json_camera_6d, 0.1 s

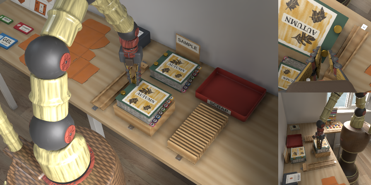R -22 -60 1595, 8 66 75, -98 -7 17, 19. Base. Camera 2075, -8 -66 -75
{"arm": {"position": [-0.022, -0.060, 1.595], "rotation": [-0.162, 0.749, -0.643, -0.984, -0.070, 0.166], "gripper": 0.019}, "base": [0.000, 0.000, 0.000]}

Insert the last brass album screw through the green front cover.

{"arm": {"position": [-0.022, -0.059, 1.596], "rotation": [-0.160, 0.749, -0.643, -0.984, -0.069, 0.165], "gripper": 0.030}, "base": [0.000, 0.000, 0.000]}
